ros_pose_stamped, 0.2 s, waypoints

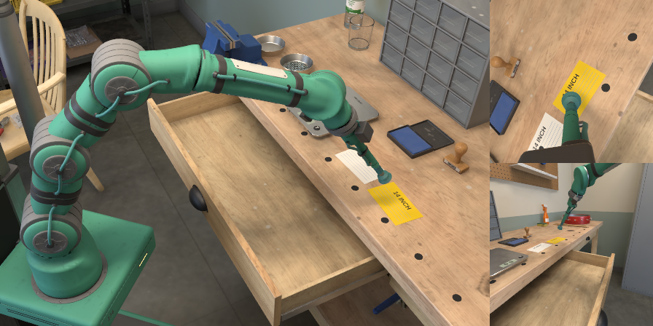R 711 353 967, 49 27 -83, -9 -93 -36, 40. Camera 705 -650 1865, -23 71 -67, 95 31 0
pose: {position: {x: 0.7106, y: 0.3533, z: 0.9667}, orientation: {x: -0.952, y: 0.089, z: -0.245, w: 0.164}}
gripper: {position: 0.0400}

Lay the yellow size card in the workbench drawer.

pose: {position: {x: 0.7234, y: 0.3625, z: 0.9581}, orientation: {x: -0.962, y: 0.110, z: -0.203, w: 0.144}}
